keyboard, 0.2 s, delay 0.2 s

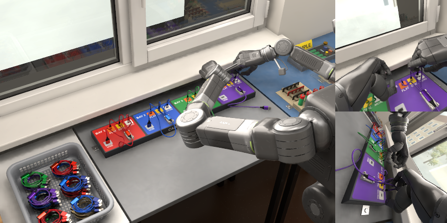R 296 1091 1459, -36 89 28, -93 -31 -20, 7, tips 18 31 107, 18 63 108, 7 43 75, -10 40 66, -22 39 59. L 206 1077 1414, 27 87 41, 43 27 -86, 5, tips 18 -33 107, 18 -62 108, 6 -43 74, -10 -40 67, -22 -39 59. Base. Camera 1160, 0 67 75, 100 0 0

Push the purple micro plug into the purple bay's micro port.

R> a1 r5 s1 L> x1
